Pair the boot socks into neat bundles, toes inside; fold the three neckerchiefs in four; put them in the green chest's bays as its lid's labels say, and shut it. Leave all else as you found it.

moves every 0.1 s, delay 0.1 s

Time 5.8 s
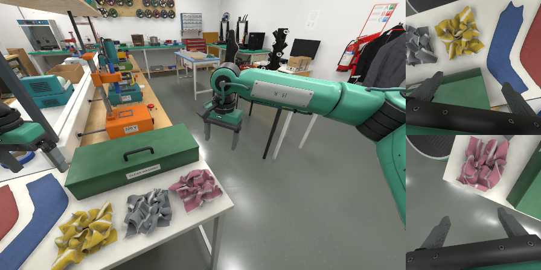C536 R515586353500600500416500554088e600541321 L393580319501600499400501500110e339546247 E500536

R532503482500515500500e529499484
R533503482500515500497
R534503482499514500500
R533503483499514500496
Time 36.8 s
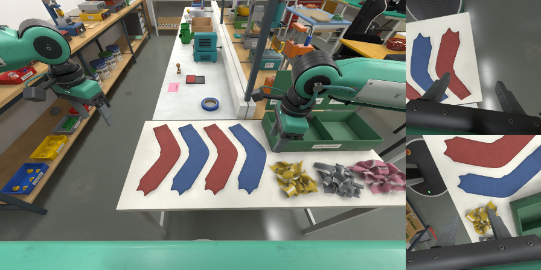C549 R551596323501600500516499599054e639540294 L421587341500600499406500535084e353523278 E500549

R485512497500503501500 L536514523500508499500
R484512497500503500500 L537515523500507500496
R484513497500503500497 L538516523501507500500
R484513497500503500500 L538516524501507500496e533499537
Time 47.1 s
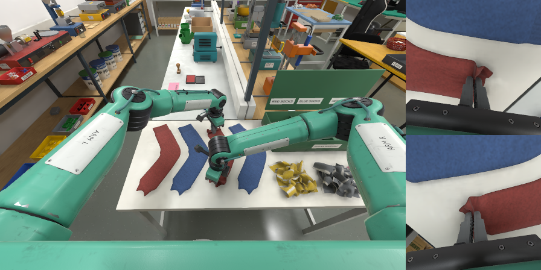C549 R512659323499600500545500589004e599572325 L512660392500600501456499590004e449569332 E500549

R500501499 L500503497499501500500
hold
R500502500
hold
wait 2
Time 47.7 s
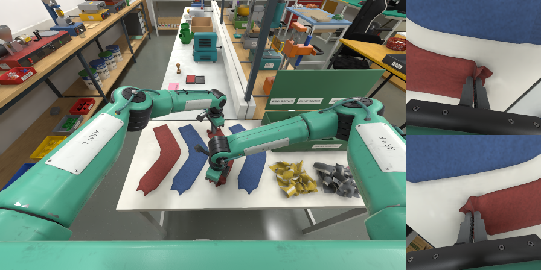C549 R512659323499600500545500589004e599572325 L512660392500600501457499590004e449569332 E500549

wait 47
R500499499 L500500498
R501497499 L501497498
R502492499 L502493498
R502486499 L503487497
R503482498 L503482497
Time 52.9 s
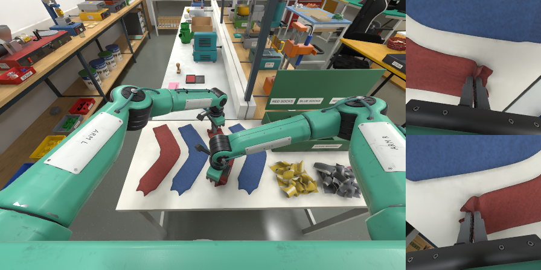C549 R513657323499600500545500589004e600571324 L513658391500600500457500590004e449568332 E500549

R504480498 L503479498
R504479499 L504477499
R504477499 L504477499
R504476499500500499500 L504476499e503486499
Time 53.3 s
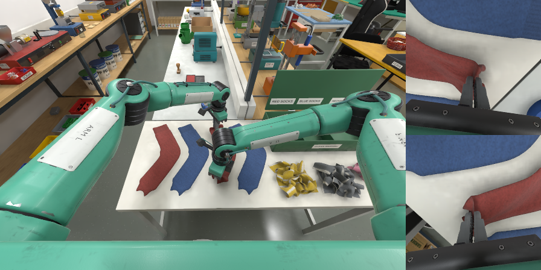C549 R515647323499600500545500589004e604565324 L515648391500600500457500590004e448563332 E500549

R504476499 L503475498
R503476498e506485498 L503475498
R503476499e505484498 L503476498
R502479499e504487498 L502479499e503496500
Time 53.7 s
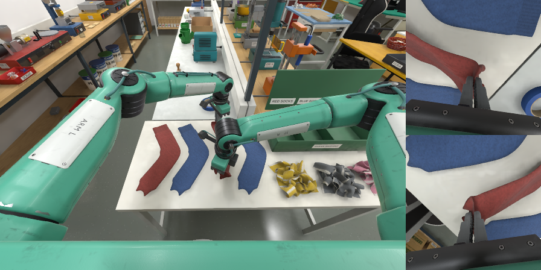C549 R516637323500600500545500589004e606558323 L517638391500600500457500590004e448556333 E500549

R500482499e503490498 L500481499e501495500
R497482499 L497482499e498490499
R494482499 L493482499
R489483498 L489483498
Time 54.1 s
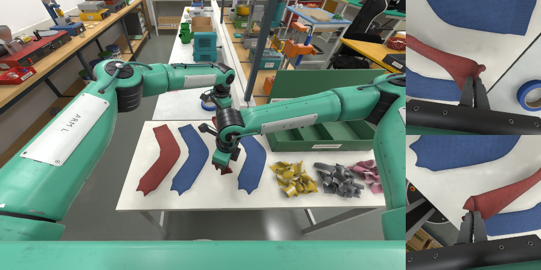C549 R516629323500600500545500589004e606554323 L516630391500600500457500590004e447551333 E500549

R485483499 L485482499
R483484499 L483484498
R481486499 L481486498
R481490499 L481489499
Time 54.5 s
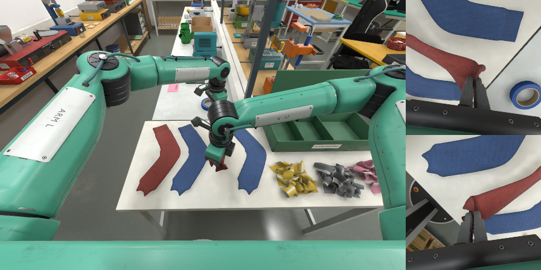C549 R509622323500600500545500589004e600550325 L510624391500600500457500590004e439547333 E500549

R481494499 L481493499
R480497499 L480496498
R479498498 L479498498e484497499
R477500498 L477500498e484497499
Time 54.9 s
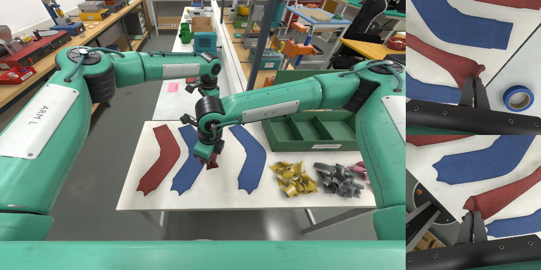C549 R501621323500600500545500589004e592550328 L501622391500600500457500590004e431544332 E500549

R475500498 L475499499e481498498
R473500498 L473500499e478500497
R472500498 L471500498e478499497
R471500499 L470500498
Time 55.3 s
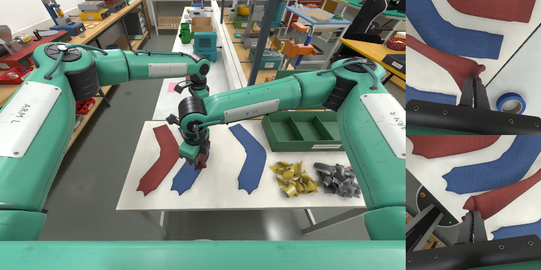C549 R489621322500600500545500589004e580550331 L490622391500600500457500590004e421543331 E500549

R471500499 L471499498
R471500498 L471500498
R471500498 L472500498
R472500498 L473500498
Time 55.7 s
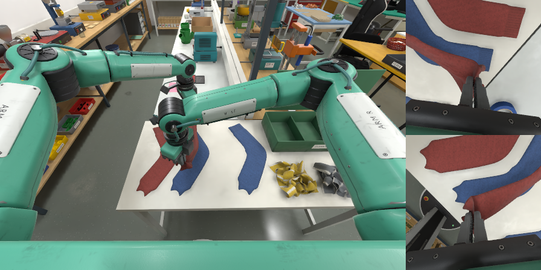C549 R477622322500600500545500589004e567551333 L477623391500600500457500590004e411543329 E500549

R474500498 L474500498e483500495
R477500498 L476499499e485499495
R480500498 L480499499e488500496
R483500498 L483500498
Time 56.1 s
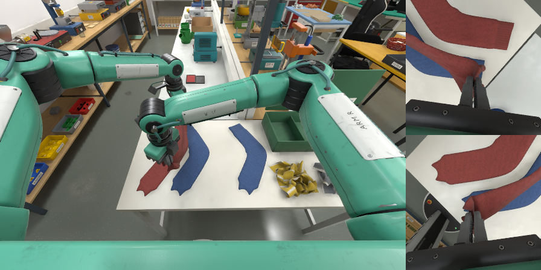C549 R466622322500600500545500589004e557552333 L467623391500600500457500590004e403542326 E500549

R486500498 L487500498
R491500499 L491500499
R495500499 L495499499
hold
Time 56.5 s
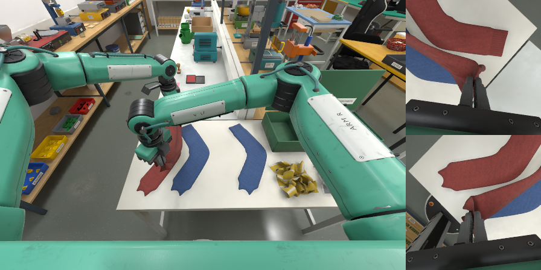C549 R461622322500600500545500589004e553553333 L462623390500600500457500590004e400542325 E500549

hold
L501499498
hold
L500499499
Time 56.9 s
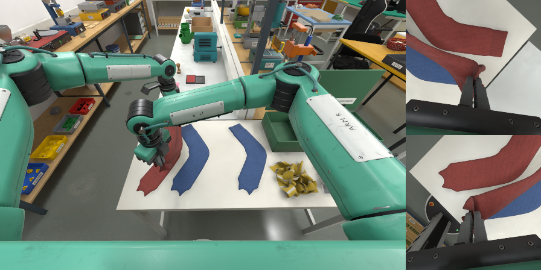C549 R461622322500600500545500589004e552553333 L462623390500600500457500590004e399542325 E500549

hold
L501499499
R502499499 L502499499
hold
L502499499
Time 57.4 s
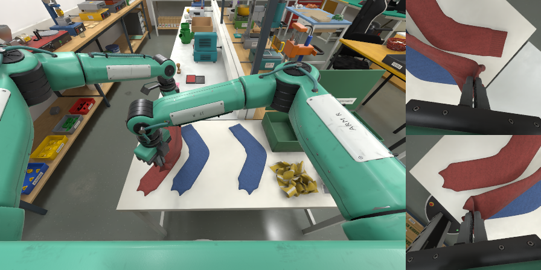C549 R462622322500600500545500589004e553553333 L462623390500600500457500590004e400542325 E500549

hold
hold
R501501499 L501501499
R501504499 L501504499
R501508499 L500508499
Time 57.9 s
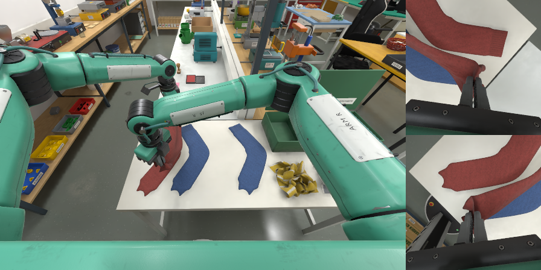C549 R462623322500600500545500589004e552553333 L462624390500600500457500590004e400542325 E500549

R500511499 L500511499
R500514499 L500513500
R500515498 L500514500
R500514499 L499513499e504506502
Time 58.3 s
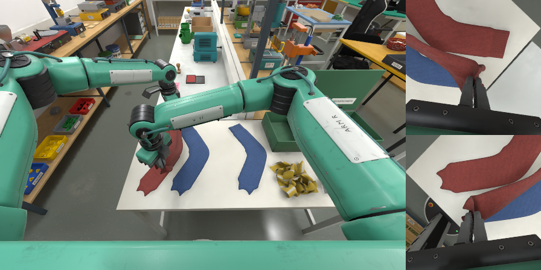C549 R461628322500600500545500589004e552556333 L462629391500600500457500590004e400545326 E500549

R500512499 L499511499
R498509499 L498509499
R496508499 L496508499
R493508499 L493507499
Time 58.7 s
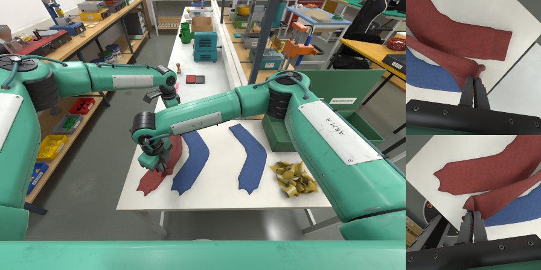C549 R460633322500600500545500589004e551559333 L461634391500600500457500590004e400547326 E500549

R491507498 L491506499
R490506499 L490506498
R489506499 L489506498
R489506499 L489506499
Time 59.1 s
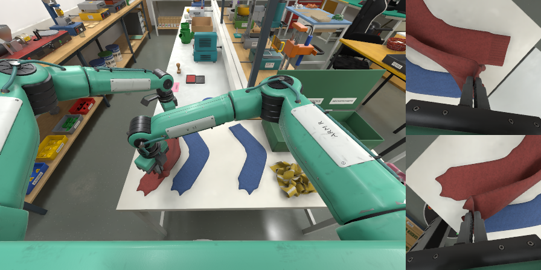C549 R456637322500600500545500589004e545562332 L456638390500600500457500590004e397549325 E500549

R490507499 L490506499
R491508499 L491508499
R492508499 L492509499
R493509499 L493509499
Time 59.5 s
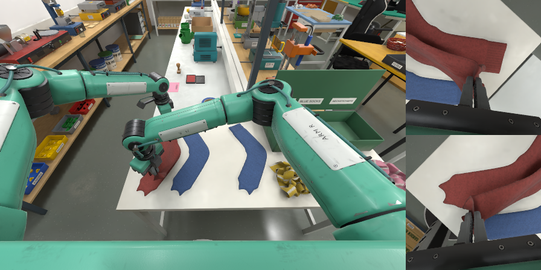C549 R452640322500600500545500589004e542564332 L452641390500600500457500590004e395551324 E500549

R493510498 L493509499
R493510499 L493509499e500504500
R494509500 L493509499
R495509499 L495509499
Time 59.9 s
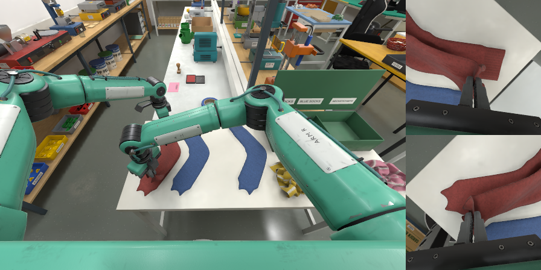C549 R448646322500600500545500589004e537568330 L448646390500600500457500590004e394554324 E500549

R495509498 L496509499
R496509499 L496509499
R497509499 L496509499
R497510499 L497509499
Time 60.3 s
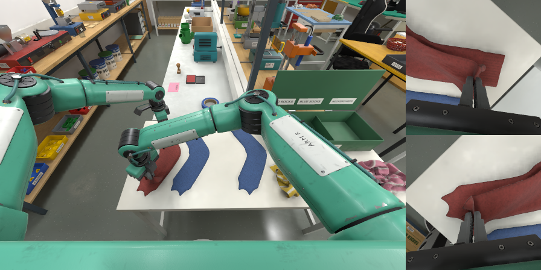C549 R446649322500600500545500589004e535570329 L446650390500600500457500590004e393556324 E500549

R497509499 L497509499
R497509499 L497509499
R498509499 L498509499
R499508499 L499507499
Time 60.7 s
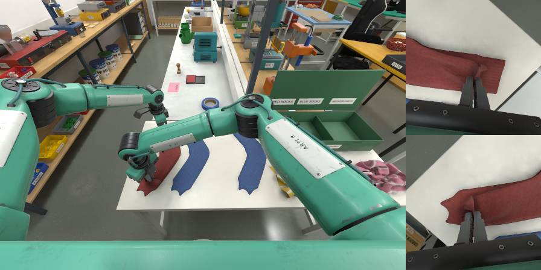C549 R444654322500600500545500589004e533573328 L444655390500600500457500590004e393559323 E500549

R499507499 L499506499
R499504499 L499504499
R500502499 L500503499
hold
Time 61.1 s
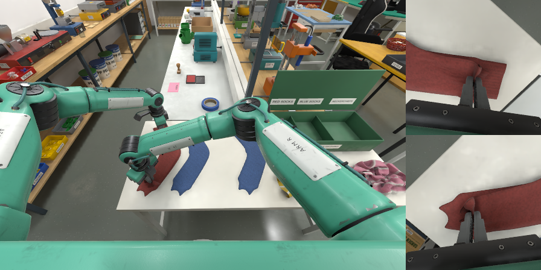C549 R443657322500600500545500589004e532575328 L443658390500600500457500590004e393561324 E500549

hold
hold
R500500497500500500508 L500499500500500499508
R499500496500500500515 L499499502500500499515
R499500495 L498499503
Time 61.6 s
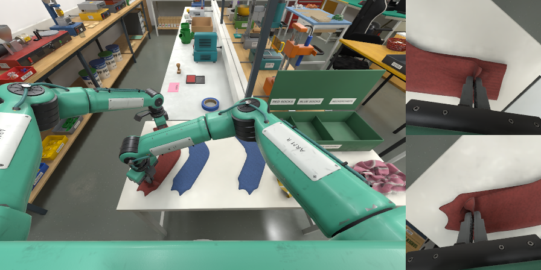C549 R443658321500600500545500589010e532575328 L443659391500600500457500590011e393561324 E500549

R499499496500500500506 L499499502500500501507
R499499496 L500499502
R499499495500500501507 L500499502501500500506
R499499495 L499499502
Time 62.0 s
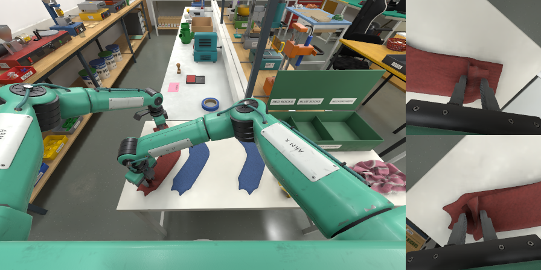C549 R442658320500600500545500589032e531575327 L442659393500600500457500590032e394562324 E500549

R500499496500500500507 L499498502500500500507
R499499496 L499498503
R499499496500500500507 L500499503500500500507e506502503
R500499496e496499499 L500499502e505500504
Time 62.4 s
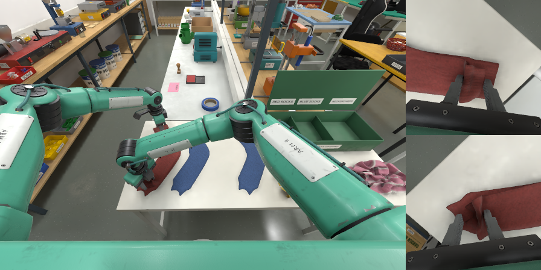C549 R441658318500600500545500589039e530575327 L442659394500600500457500590039e394562324 E500549

R500499495500500500507 L499498502500500500507
R499499495 L499498503
R499500495500500500507 L499500502500500500507
R499499496 L499499503
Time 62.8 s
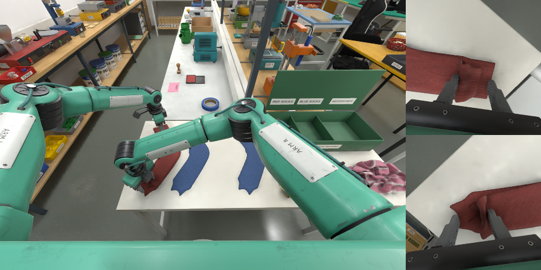C549 R441658316500600500545500589060e529575327 L441659396501600500457500590060e395562325 E500549

R499499496 L499499502
hold
R501499498 L501498499
hold
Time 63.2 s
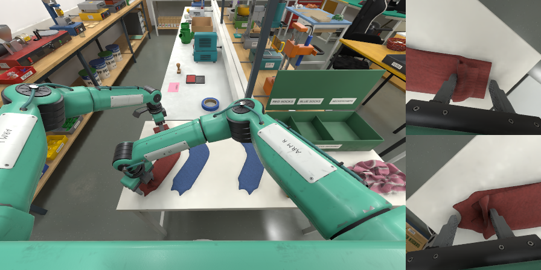C549 R440658315500600500545500589060e528575327 L440659397501600500457500590060e396562325 E500549

hold
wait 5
R501500499501500500500
R501501500503500499500
R501503500503500499500
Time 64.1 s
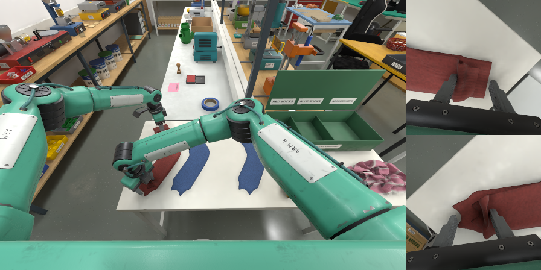C549 R440658315500600501545499589060e528574326 L440659397501600500457500590060e396562325 E500549

R501503500503500499500
R502503500503500499500
hold
hold
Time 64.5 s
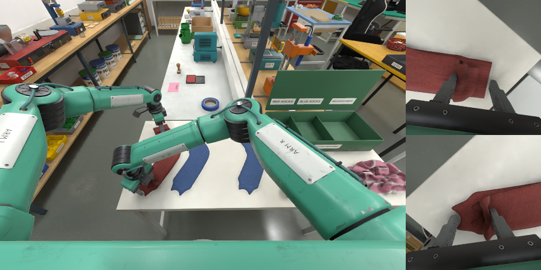C549 R440659316502600505545495589060e526574326 L440658397501600500457500590060e396562325 E500549

hold
hold
hold
R501502499
hold
L501499499
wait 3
R502502500500500500494
R502502501
R503502503500500500488
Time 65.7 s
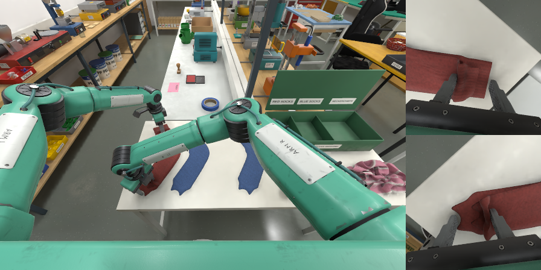C549 R440659316502600505545495589054e526574326 L440659397501600500457500590060e396562325 E500549

R503501503
R503501502500500500494
R503502502
R503502502500500500494
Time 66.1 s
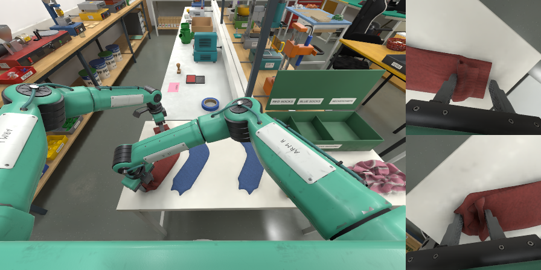C549 R441659317502600505545494589042e527574326 L440659397501600500457500590060e396562325 E500549

R503501503
R503502503499500500493
R503502503
R503502502500500501496
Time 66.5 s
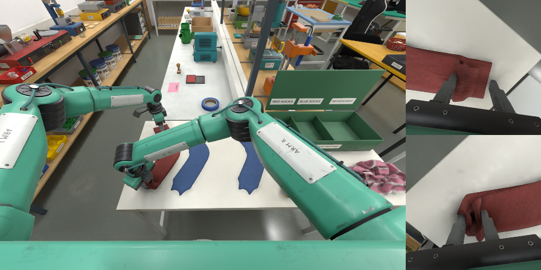C549 R441659319503600505545494589029e527574327 L440659397501600500457500590060e396562325 E500549

R503502502
R503502502499500500494
R503501503
R503502502500500500494
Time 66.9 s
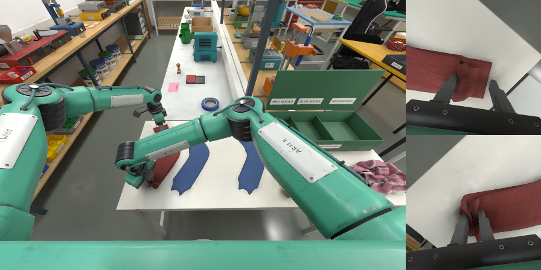C549 R442659320502600505545494589019e528574327 L440659397501600500457500590060e396562325 E500549

R503502503
R503502502500500500495
R503501502
R503501501500500500492
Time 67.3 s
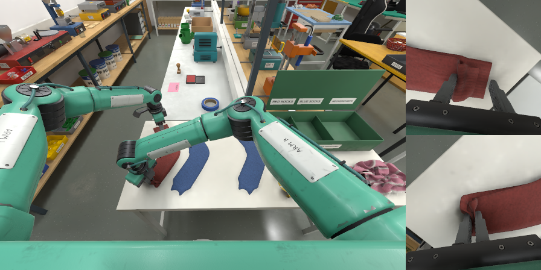C549 R443659322502600505545494589008e529573327 L440659397501600500457500590060e396562325 E500549

hold
hold
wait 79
R501499499498500501500 L501495499
R502496499 L501491499
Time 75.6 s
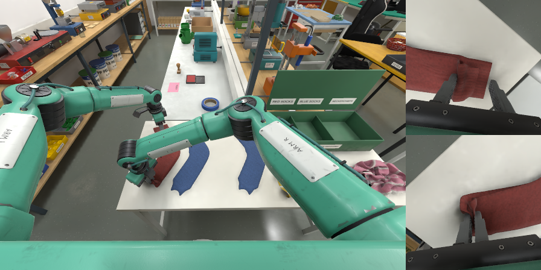C549 R443659322502600505545494589006e530573327 L441658397501600500457500590060e396562325 E500549

R502491500497500501500 L501485499
R502487501497500501500 L501481498
R502486502498500501500 L501477499
R502486502498500502500 L501477498
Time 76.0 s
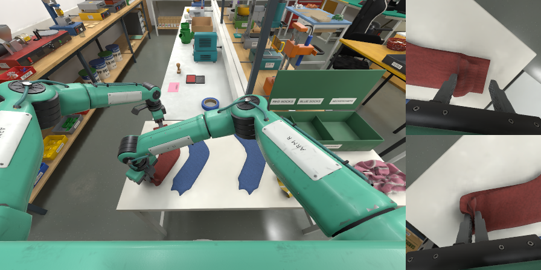C549 R443656322501600502545498589006e532572328 L440653396501600500457500590060e394559324 E500549

R503487504496500502500 L501478498e500489500
R505488505495500503500 L500480499500500501497
R505489507494500503500 L499483499
R506490509494500503500 L498485499500500500497
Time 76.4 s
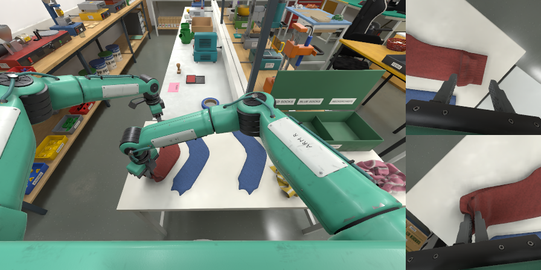C549 R445651324498600497545504589006e536571329 L440645397500600500456500590058e393554323 E500549

R507492511494500503500 L494485498
R507494510494500503500 L491485498
R507497512494500503500 L489485498
R507499512494500503500 L488485498500500500496
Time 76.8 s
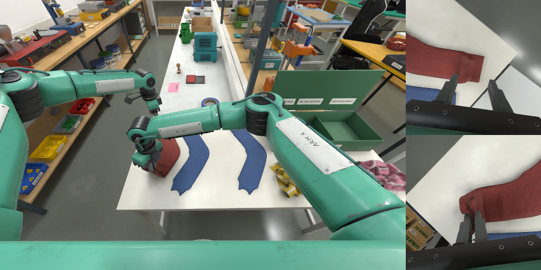C549 R447647330493599486545515588006e542573331 L437638396500600500456500590055e389551321 E500549

R508501512493500504500 L486486498
R508502513493500504500 L484486498500500501497e493492494
R507503512493500504500 L483486498
R507503510493500503500 L483486498
